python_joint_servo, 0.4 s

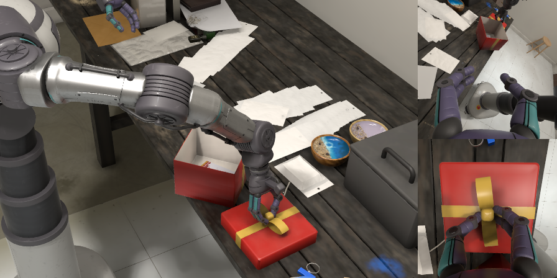R joints 94 41 32 63 99 48 16, 388 -397 46, 5 -34 -94, -99 -14 0, 12, tips 0 -11 96, 8 12 97, -8 11 97. L joints 144 28 6 122 54 -35 -26, 308 96 235, 14 -80 -59, -85 -40 34, 34, tips 0 23 96, 8 -22 97, -8 -22 97. Torso joints 327. Camera -93 -1057 915, 36 68 -64, 89 -47 0
right.servo_j([1.649, 0.715, 0.555, 1.100, 1.727, 0.831, 0.278])
right.gripper.move(0.012)
right.move_thumb(0.000, -0.011, 0.096)
right.move_index(0.008, 0.012, 0.097)
right.move_middle(-0.008, 0.011, 0.097)
left.servo_j([2.507, 0.494, 0.101, 2.130, 0.937, -0.617, -0.455])
left.gripper.move(0.034)
left.move_thumb(0.000, 0.023, 0.096)
left.move_index(0.008, -0.022, 0.097)
left.move_middle(-0.008, -0.022, 0.097)
torso.move(0.327)

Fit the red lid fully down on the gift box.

right.servo_j([1.888, 0.802, 0.517, 1.290, 1.675, 0.926, 0.222])
right.gripper.move(0.000)
right.move_thumb(0.000, 0.001, 0.090)
right.move_index(0.008, 0.002, 0.093)
right.move_middle(-0.008, 0.003, 0.093)
left.move_index(0.008, -0.023, 0.097)
left.move_middle(-0.008, -0.023, 0.097)
